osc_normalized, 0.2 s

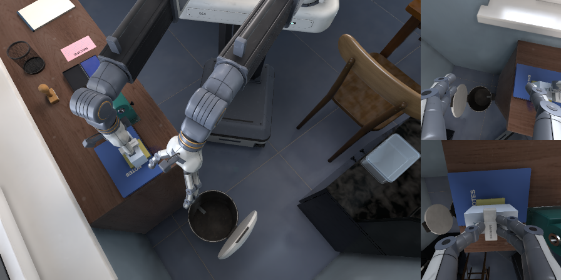R 659 -318 904, 0 0 -100, -71 -70 0, 17, tips 0 -18 145, 12 16 147, -12 16 147. L 769 -145 989, 47 -32 -82, -57 -82 0, 122, tips 0 71 146, 12 -69 147, -12 -69 147. Camera 893 -18 1633, -37 -6 -93, -15 99 -1

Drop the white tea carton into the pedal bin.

[-0.004, -0.003, 0.096, 0.000, 0.000, 0.000, 0.96, 0.000, 0.000, 0.000, 0.000, 0.000, 0.000, 0.000, 0.000, 0.000, 0.000, 0.000, 0.000, 0.000, 0.000, 0.000, -0.79, 0.000, -0.022, 0.003, 0.000, 0.018, 0.004, 0.000, 0.018, 0.004]
